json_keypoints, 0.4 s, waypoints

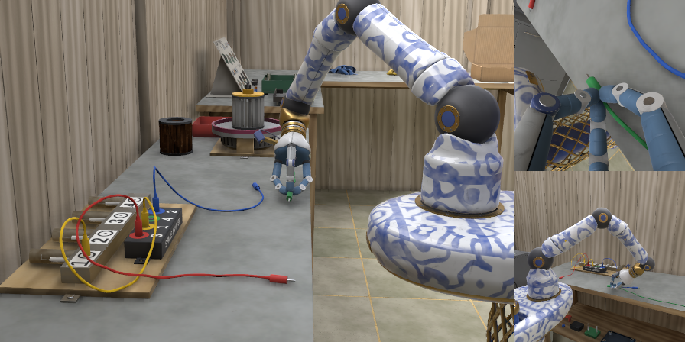R 380 -213 35, 2 78 -62, -3 -62 -78, 1, tips 0 -8 144, 9 3 145, -8 3 145. Base. Camera 353 1152 441, 7 -96 -26, -100 -8 0
{"arm": {"points": [378.0, -307.1, 109.9, 380.6, -206.6, 43.5, 380.0, -219.7, 27.0], "thumb": [0.0, -7.7, 143.8], "index": [8.8, 3.0, 144.6], "middle": [-8.1, 2.9, 144.7]}, "base": [0.0, 0.0, 0.000]}

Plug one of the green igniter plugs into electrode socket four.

{"arm": {"points": [413.9, -261.1, 231.8, 426.0, -186.2, 138.3, 429.3, -202.7, 127.6], "thumb": [0.0, -4.2, 142.1], "index": [-0.8, -0.6, 139.5], "middle": [1.5, -0.8, 139.6]}, "base": [-0.1, 0.0, 0.000]}
